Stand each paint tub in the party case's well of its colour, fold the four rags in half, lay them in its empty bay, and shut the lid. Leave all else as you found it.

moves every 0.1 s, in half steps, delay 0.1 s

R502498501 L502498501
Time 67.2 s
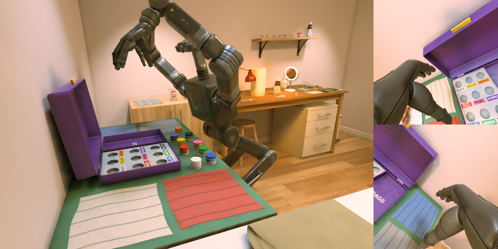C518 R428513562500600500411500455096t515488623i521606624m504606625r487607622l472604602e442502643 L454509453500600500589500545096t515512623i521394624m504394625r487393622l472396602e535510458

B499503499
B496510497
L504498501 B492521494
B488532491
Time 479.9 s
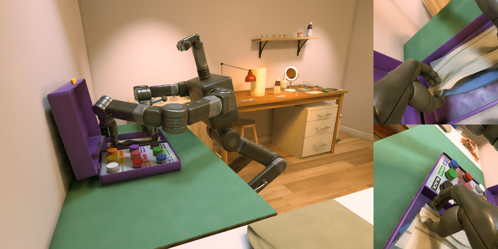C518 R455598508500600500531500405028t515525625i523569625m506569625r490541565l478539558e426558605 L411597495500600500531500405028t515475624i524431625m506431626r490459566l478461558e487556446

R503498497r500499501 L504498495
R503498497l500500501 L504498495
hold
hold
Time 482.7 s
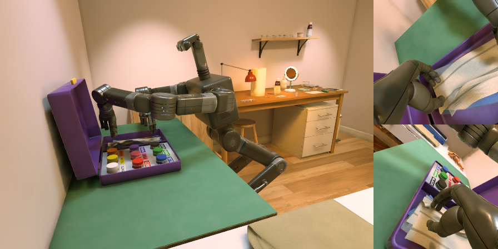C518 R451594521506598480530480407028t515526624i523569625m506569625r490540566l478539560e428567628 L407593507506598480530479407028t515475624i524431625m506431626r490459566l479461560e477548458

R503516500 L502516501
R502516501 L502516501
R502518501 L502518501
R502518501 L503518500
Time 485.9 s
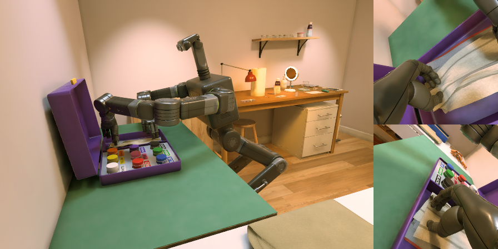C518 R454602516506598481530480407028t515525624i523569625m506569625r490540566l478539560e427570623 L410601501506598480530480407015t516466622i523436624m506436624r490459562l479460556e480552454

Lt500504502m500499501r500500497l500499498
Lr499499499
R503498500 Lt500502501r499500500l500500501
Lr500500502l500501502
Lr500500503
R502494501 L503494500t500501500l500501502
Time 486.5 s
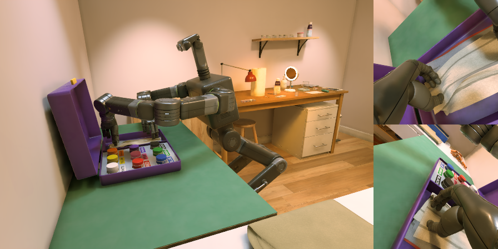C518 R454601516506598481530480407028t515525624i523569625m506569625r490540566l478539560e427570622 L410601501506598480530479407020t515470624i523435625m506435625r490459562l478460556e480552454

R502486501 L503486500i501500501r500500502
R502478501503500500500 L503478500502500501500
R503474500 L502472501504500501500l501500501
R503472503504500501500 L504470498504500501500t500503500i500497500m500497500r500500502l500500502
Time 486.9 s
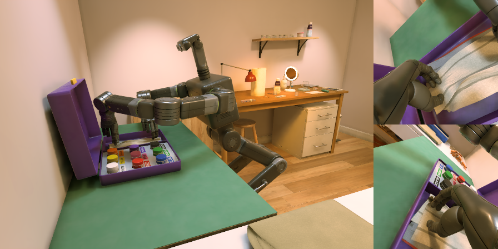C518 R454598516506598482530481407028t515525624i523569625m506569625r490540566l478539560e427567622 L410598501506598482530481406021t515471624i524435626m506435625r490459564l478461557e481551453

R502472507504500501500 L505470497504498501500t500504501
R499466514506500502500 L511464493506498502500t500503500
R498462524510500503500 L516458487510500503500t500502500l501500501
R499456530512500505500e498456509 L520452482512500505500e525488476
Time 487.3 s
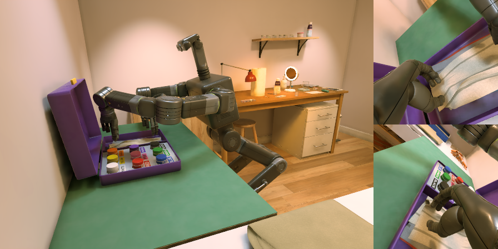C518 R454592519504599487530486406028t515525624i523569625m506569625r490540566l478539560e426562622 L411591499504599486531486406027t515474624i524432625m506432625r490459566l478461559e483549451

R499456530512500505500 L522454482512500505500e525486476
R498460527510500503500 L520458485510500503500
R499472523507500501500 L515470489507500501500
R499482514504500501500 L509480492504500501500
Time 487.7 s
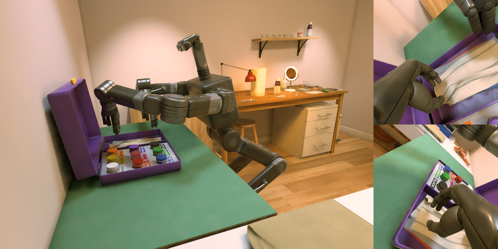C518 R454585524502600493530493405028t515525624i523569625m506569625r490540566l478539560e426556623 L415583497502600493531493405028t515475624i524432625m506432625r490459566l479461560e487547447

hold
R502496501
hold
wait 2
Li500499500
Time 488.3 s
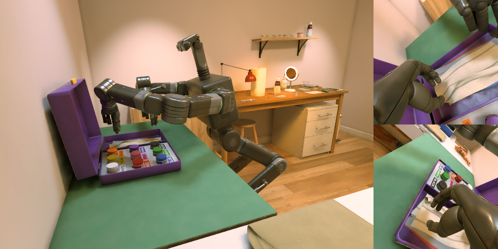C518 R453583525502600495530494405028t515525624i523569625m506569625r490540566l478539560e426554624 L415582496502600495531494405028t515475624i524432625m506432625r490459566l479461560e489547446

Lt515495500i501490501m500495502r500501501
Lt540475492i502467498m500477505r500502515l500501504
Lt551456477i502443486m500444498r496477547l496493528
Lt537441461i502439473m499430483r492426549l487461544
Lt503440455i500460478m498439472r492395514l478425526
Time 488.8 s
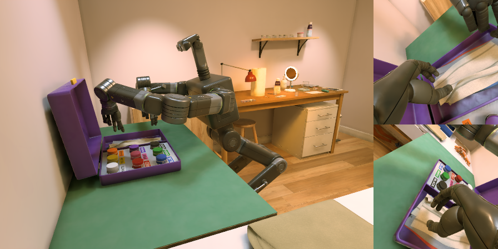C518 R453583525502600494530494405028t515525624i523569625m506569625r490540566l478539560e426554624 L415582496502600494531494405040t562446613i526389620m506394629r489454599l481459576e489547446

Lt489461469i500483487m498467477l481428502
Lt490484488i500495495m499491492r500469486l494457487
Lt496500502i501502501m500510508r501497498l499484489
Lt496508511i502509508m500553524r502529517l502502502
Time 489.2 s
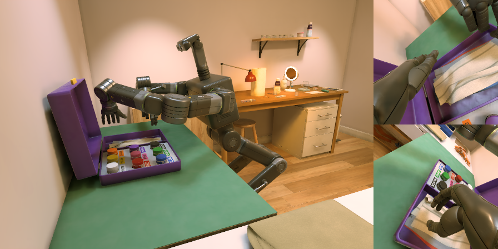C518 R453583525502600494531494405028t515525624i523569625m506569625r490540566l478539560e426554624 L415582496502600494531494405028t560399575i526361601m504349605r482361603l458385592e489547446

Lt488514516i502523517m501597501r505578508l508541514
Lt479519515i502521515m501597454r507598468l517577494
Lt478515509i501520512m500560441r506572443l517571464
Lt484510504r503526447l517538453
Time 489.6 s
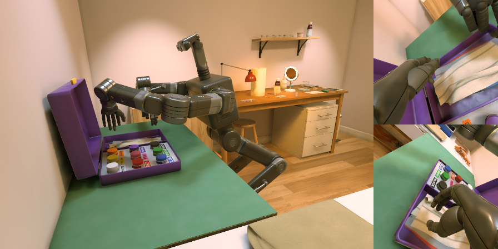C518 R453583525502600494530494405028t515525624i523569625m506569625r490540566l478539560e426554624 L415582496502600494531494405000t543414593i529382617m505457593r489454598l464445599e489547446

Lt494504500l507506468
Lt499503501m500499494l501501489
Lr500500498l500499497
L497502503497500503500t500501500r500499498l500500498
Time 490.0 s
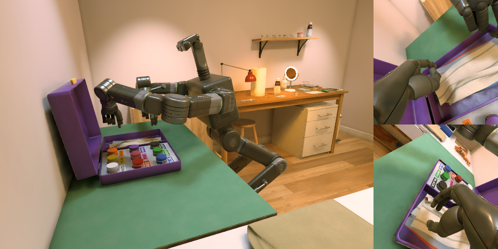C518 R453583525502600494530494405028t515525624i523569625m506569625r490540566l478539560e426554624 L415582496502600494531494405000t533421594i529390622m505460566r490463560l478463557e489547446

L495506503493500505500
L491510505491500508500m500500499
L486512504488498511500l500500499
L483516504487498513500
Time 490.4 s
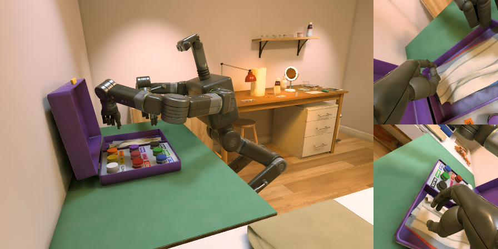C518 R453583525502600494530494405028t515525624i523569625m506569625r490540566l478539560e426554624 L413584496498599490531491405000t533421594i529390622m505460564r490462559l478463555e488547446

L483518504486498514500
L485518506486500514500
L483518504484498513500
L482518506484498513500
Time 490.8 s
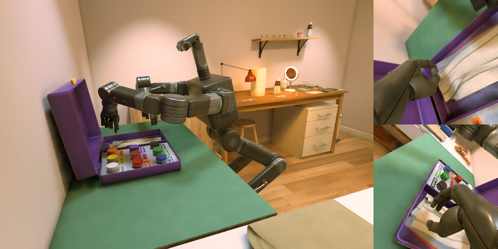C518 R453583525502600494530494405028t515525624i523569625m506569625r490540566l478539560e426554624 L409588496489597480534485407000t533421594i529390622m505460564r490462559l478463554e487547447

L482518506486498514500
L483518504487500513500
L486516504487500513500
L489514504490498510500
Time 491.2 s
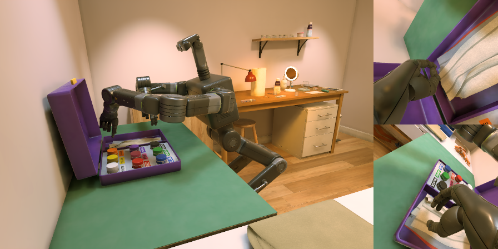C518 R453583525502600494530494405028t515525624i523569625m506569625r490540566l478539560e426554624 L405592497481593470536478409000t533421594i529390622m505460564r490462559l478463554e486547448

L492508504492498509500
L497502503496500505500e497494503
hold
hold
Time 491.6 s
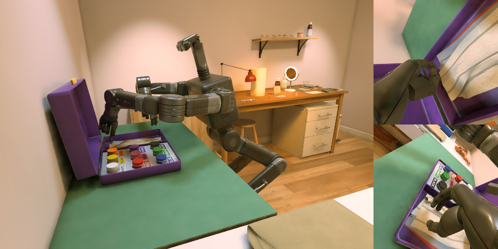C518 R453583525502600494530494405028t515525624i523569625m506569625r490540566l478539560e426554624 L403594497477591465538476411000t533421594i529390622m505460564r490462559l478463554e486546449

hold
L500504500
L501510498
L501514498
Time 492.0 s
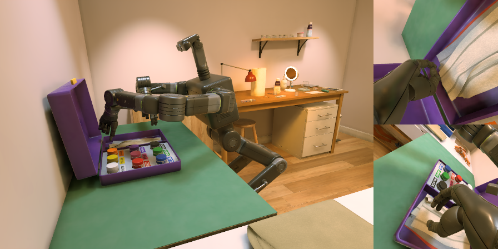C518 R453583525502600494530494405028t515525624i523569625m506569625r490540566l478539560e426554624 L403595497477591465538476411000t533421594i529390622m505460564r490462559l478463554e485547449

L501512498
L500512500
L502512501
L502512501
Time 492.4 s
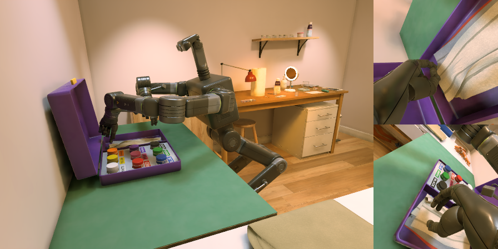C518 R453583525502600494530494405028t515525624i523569625m506569625r490540566l478539560e426554624 L403598496477591466538476411000t533421594i529390622m505460564r490462559l478463554e486549448

L503510500
L501506498
hold
hold
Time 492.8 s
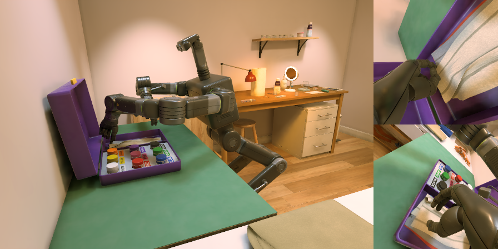C518 R453583525502600494530494405028t515525624i523569625m506569625r490540566l478539560e426554624 L403600496476591466538476411000t533421594i529390622m505460564r490462559l478463554e486549448

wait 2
L502500501i499501500
L501500506
L501500508
L501498508
L501498508
